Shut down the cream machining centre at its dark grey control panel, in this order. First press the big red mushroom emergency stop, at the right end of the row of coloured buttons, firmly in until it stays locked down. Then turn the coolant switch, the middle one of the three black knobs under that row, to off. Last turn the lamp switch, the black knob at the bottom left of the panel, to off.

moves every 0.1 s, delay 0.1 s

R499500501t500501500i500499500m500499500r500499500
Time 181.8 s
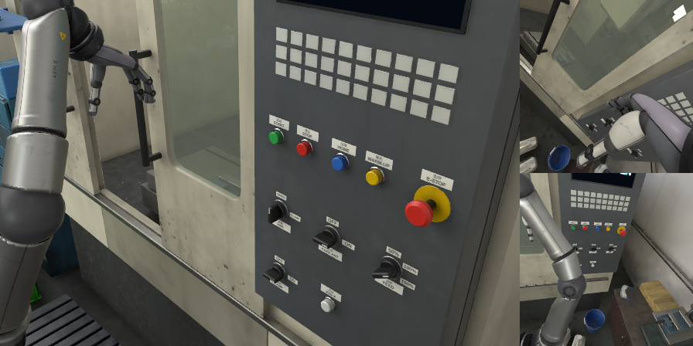C528 R440579462500600500571500570081t513490603i518589604m503590605r489590602e422593398

R504501497503499500500t500509501i500491501m500491500r500491500
R513503491507496499500t500511501i500486501m500488500r500488500
R527506481514493498500t500514501i500487501m500488500r500489500
R542510470521490497500t500512500i500488500m500488500r500488500e540539450
R555513461528489497500t500512500i500489500m500488500r500488500e551558445
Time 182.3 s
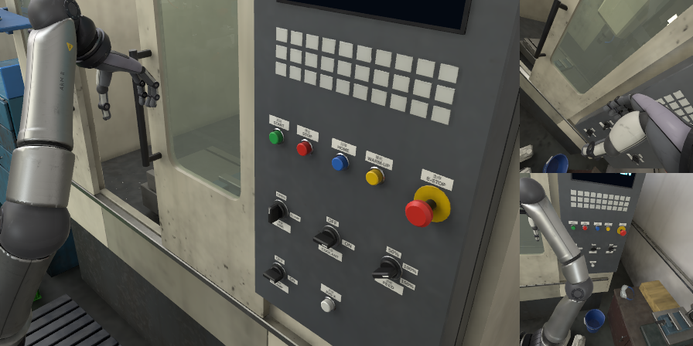C528 R444580459501600509568493573060t513503605i518574606m503577605r490577602e426595393

R564516455534490498500t500512500i500490500m500488500r500488500e553573447
R568517453537492499500t500511500i500488500m500488500r500488500e543581449
R569517452539494500500t500510500i500487500m500488500r500488500e529581451
R567517452540496501500t500510500i500486500m500488500r500488500
R567517452541499502500t500510500i500493500m500489500r500489500
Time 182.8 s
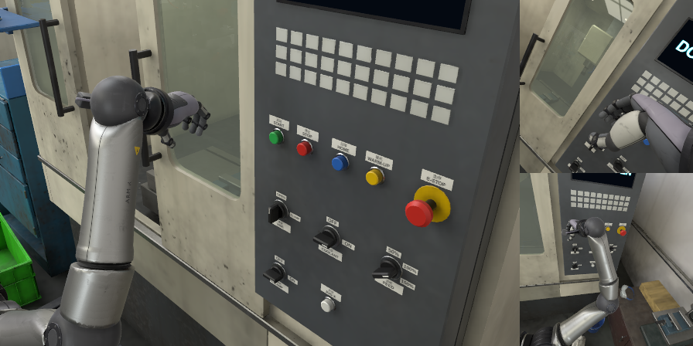C528 R470586442499584554558457569025t513519605i518556606m503558606r490558602e444622372

R566518454542501504500i500495500m500494500r500494500
R565518456541504505500m500496500r500497500
R564517458541506507500t500502499i500497499m500498499
R562516460541508508500t501509498i500494498m500497499
R560516462540510510500t500502500i500500499m500500499
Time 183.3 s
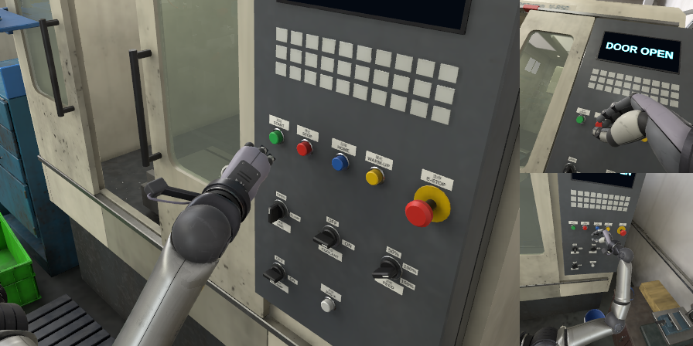C528 R497592426497542591562430534007t513528604i518548605m503549605r489550603e444647358

R559516465539512511500i500502500m500501500
R557515467538514513500i500503501
R556514470536516515500
R554513473534518518500
R553512475532520520500
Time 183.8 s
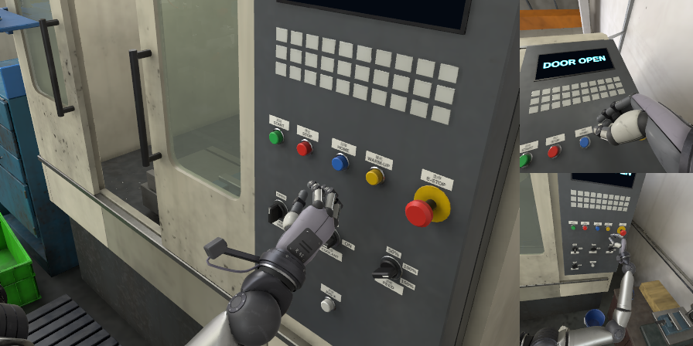C528 R520596412511491599575436485006t513530604i518549605m503549605r489550603e440657353

R550510480528522522500
R547509485524524524500
R542505491519526526500
R538503497514528528500
R531500505509526527500
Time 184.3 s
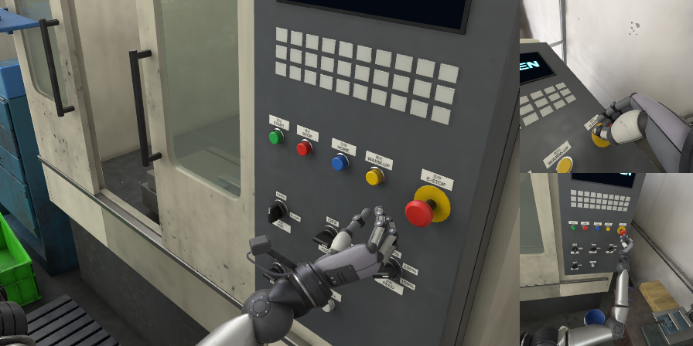C528 R542599403548467581578473443006t513530605i518549605m503549605r489550603e442656355

R525499512504522525500
R519498516501515518500
R516497518500509511500
R514498517
R512498515
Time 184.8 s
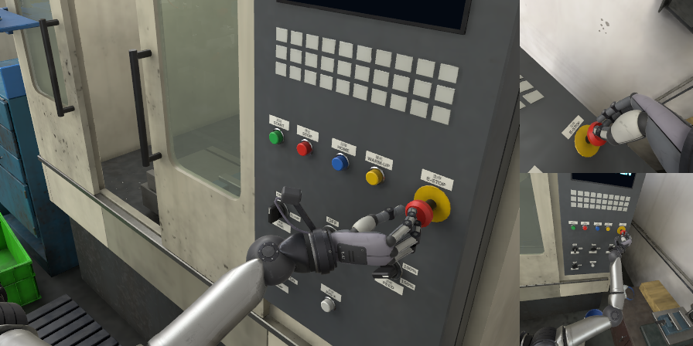C528 R553600407574480564565497424006t513530605i518549605m503549605r489550603e447644363

R510498513
R509499513
R508499512m500500501
R505499509
hold
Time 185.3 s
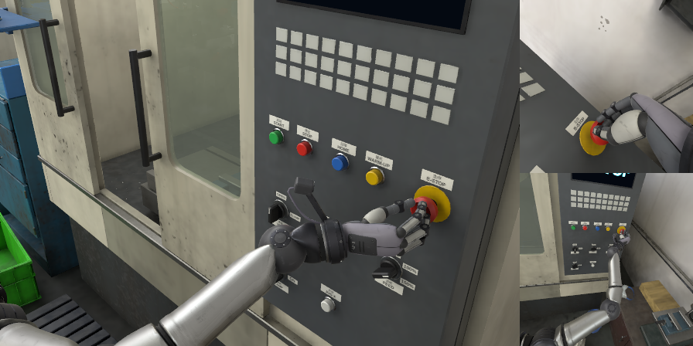C528 R557600411575481563564497423006t513530605i518549605m503548605r490549602e449640368

Rm500501501
hold
Rm500502501
R500499504t500495500i500505500m500507501r500506500
R494499499500499500500t500490500i500510500m500514501r500509500
R488500493502498502500m500516501r500510500
R482506490507497509500m500514501r500510500
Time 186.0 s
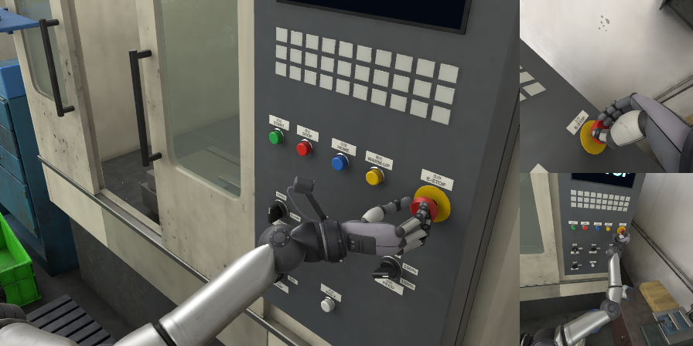C528 R556600411575481564565498424019t513524605i518555605m504556605r490555602e450639368

R476513492514495518500m500502500r500504500
R470523502521492527500m500496500r500501500
R466533513526491533500
R464540523528490537500r500499500
R464544529530491539500
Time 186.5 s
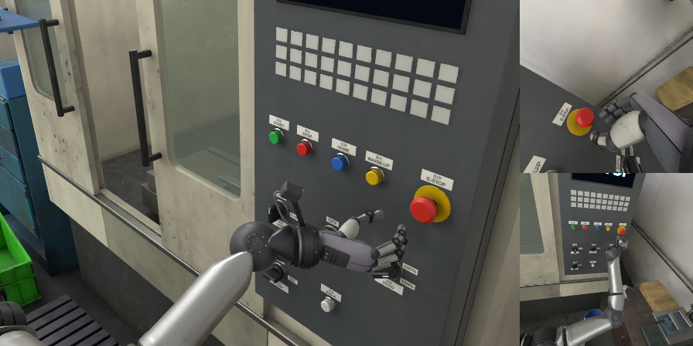C528 R546608410574487566566535433026t513520604i518559606m504560605r490560602e446645362

R464546534531492540500
R464547539532494540500
R465547543532495540500
R466545546533497539500
R470541547532498537500
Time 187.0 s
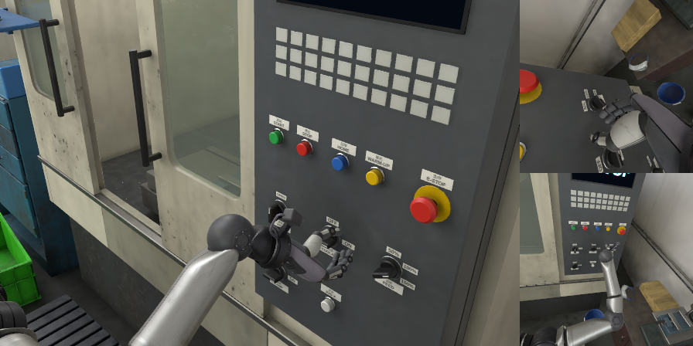C528 R532627425572497570536587467026t513520605i518559606m504559605r490560602e445647360

R475535545530498534500
R484526538525499527500
R492516529519499520500
R498508518512500512500
hold
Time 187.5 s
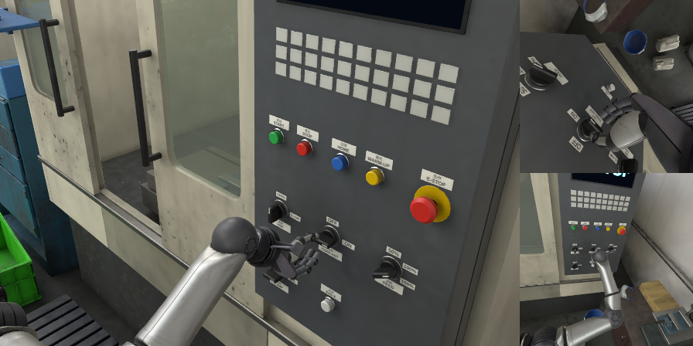C528 R524639440571500570498600502026t513520605i518559606m504559605r490560602e446646361

hold
R499500501
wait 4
R498499501
hold
hold
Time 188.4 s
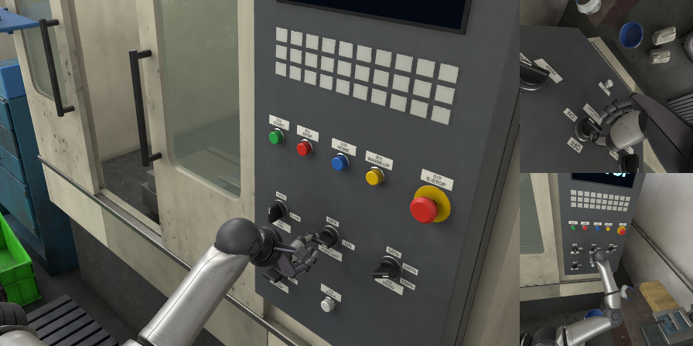C528 R525640441571500570495600505026t513520605i518559606m504559605r490560602e447645362

hold
R499499501t500501500i500498500m500499500
R502500503t500505500i500494500m500495500r500496500
R505501505m500495500
R508501508t500505500i500494500m500495500r500496500
R508500509t500504500i500494500m500495500r500496500
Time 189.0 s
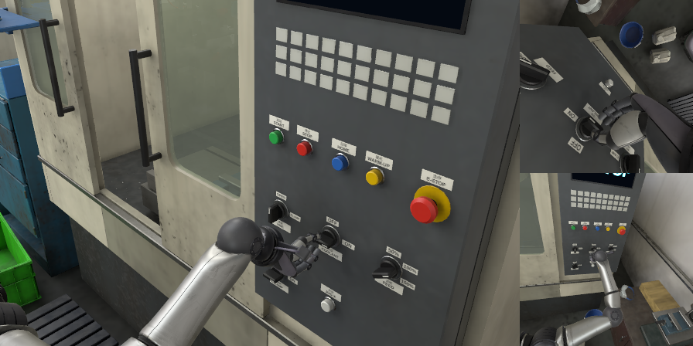C528 R525640442571500570495600505017t513524605i518553606m504555605r490556602e447645363

R507500508t500504500i500494500m500495500r500496500
R505499507t500504500i500499500m500495500r500496500
R503499505t500505500i500500499m500500499r500496500
R502498503t500503500r500496500
Rt501514495i499488496m500494497r500492500
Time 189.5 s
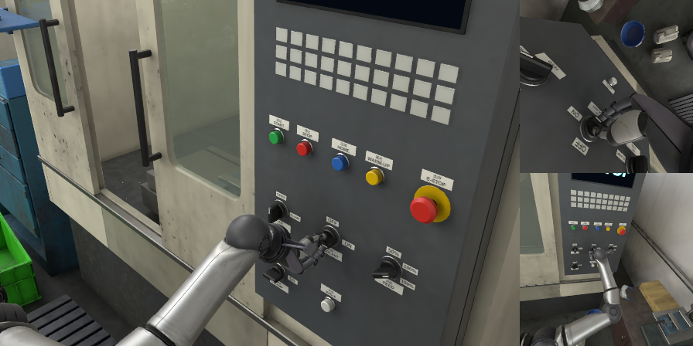C528 R528640444571500570495600505009t513529605i518550606m503551605r490550602e448642365

R500499501498500499500t503527486i499479492m500488496
R499499501491500492500t506536477i498474487m501485494
R499499501481500482500r500498500
R499499501469500469500i501475487r500498500
R500499501459500459500t504535478
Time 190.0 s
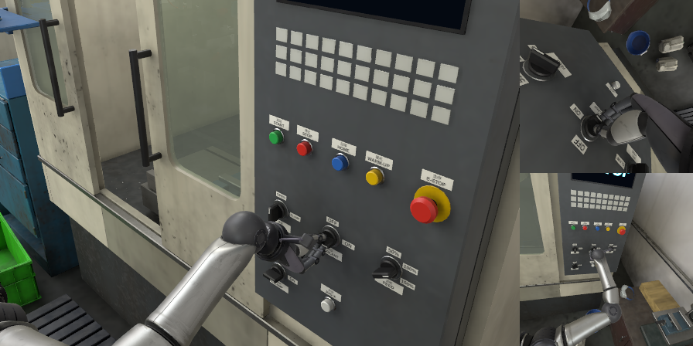C528 R528640445571501570506600493004t514532604i518549606m505549605r489544602e449642366

R501499500453500453500r500499500
R501498500451500450500
R500498500450500449500i499474486m499490495
R500498500450500450500
R500498501452500452500
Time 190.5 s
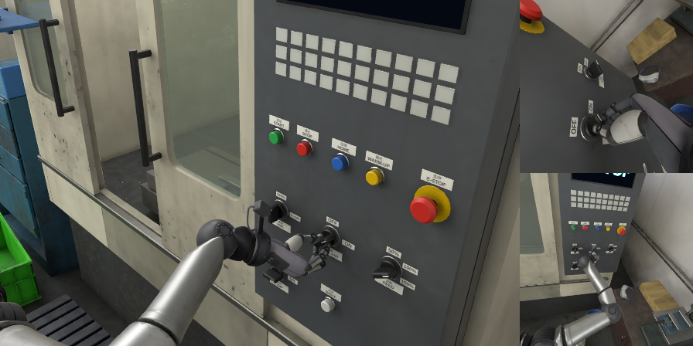C528 R528640445571501570559553440004t515532604i517549606m505548605r489543602e449643366

R500497501457500456500
R499497501466500465500
R499497501476500475500
R499497501486500485500
Rt502535478r500498499
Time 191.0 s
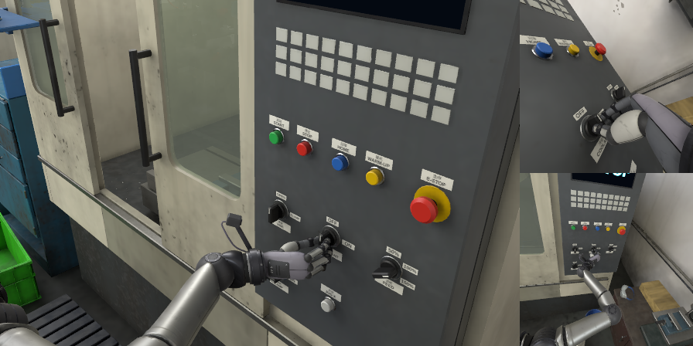C528 R528641445571500570569485430004t515532604i517549606m504548605r489543603e449646365

hold
R499497501499500499500
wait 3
Rt499519491i500486494m500495498
R497497499t501500500i500499500m500499500r501500500
R493497495501500501500t500499500i500502500m500502500r500502500
R487498491503500503500t500498500i500503500m500503500r500503500
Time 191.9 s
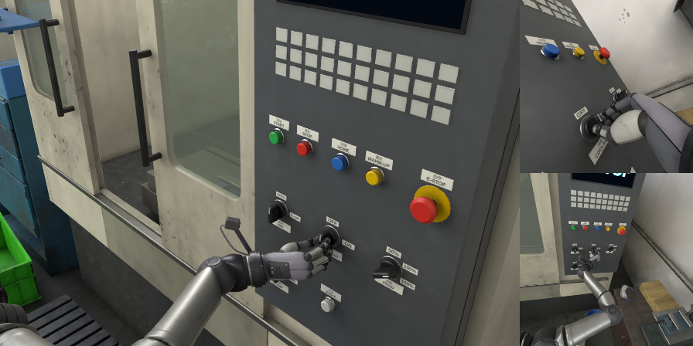C528 R529640444571500570569479430006t515530604i517549606m504547605r489542602e449647364

R481504490510500510500t500498500i500503500m500504500r499504500
R476512492517500517500t499493500i500507500m500508500r500507500
R474521499525500525500t499491500i500508499m500508500r500511499
R472529507529500529500t498493500i500505499r501509500
R471535513532500532500r501508500
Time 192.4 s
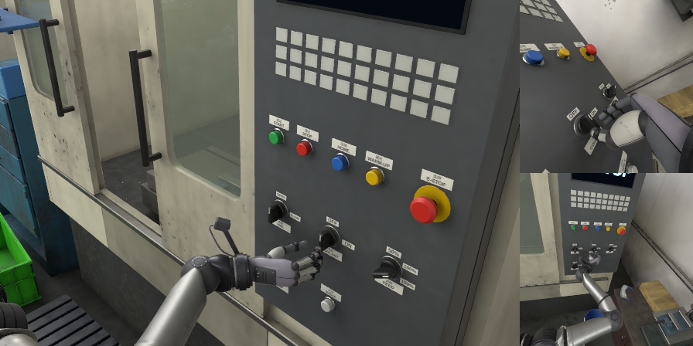C528 R522643441571500570570501429021t514523604i517557606m504556605r489551602e446651360

R471539518533500533500
R472541520533500533500r500503500
R473542523533500533500
R474542524533499533500
R475541526533499534500
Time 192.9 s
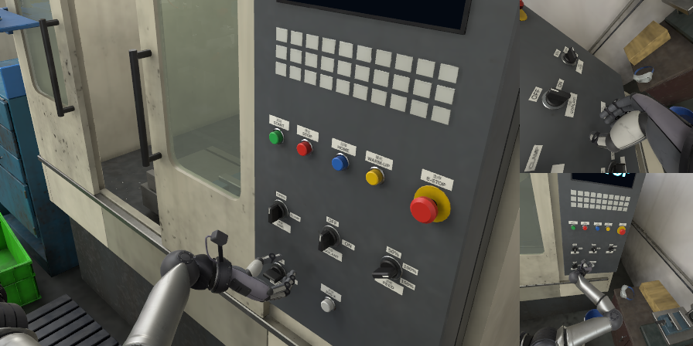C528 R511658448571500570556561443027t513520604i517559605m504558605r490559602e447650361

R477540527533499534500
R480538528532500533500
R485534527531500531500
R490529525528500529500
R495520520523500524500
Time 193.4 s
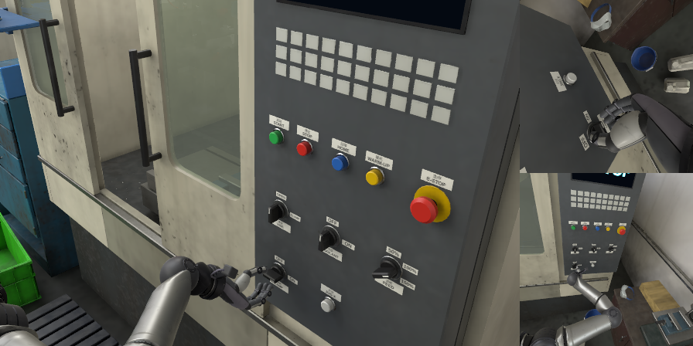C528 R502674458571500570519596481027t513519604i517559605m504558605r490559602e448649363

R499512515517499518500
R501506509511500511500
hold
hold
hold
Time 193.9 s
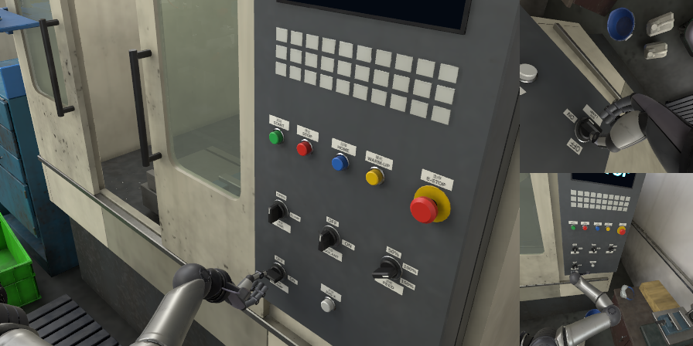C528 R502680464571500570495600505027t513519604i517559605m504558605r490559602e449649364

R499499500
hold
R500499501t500505500i501496500m499496500r500495500
R503499504500499499500
R506500507t500505500i500496500m500496500r500495500
R508500509t500504500i500496500m500496500r500495500
R507500509t499504500i500496500m500496500r500495500
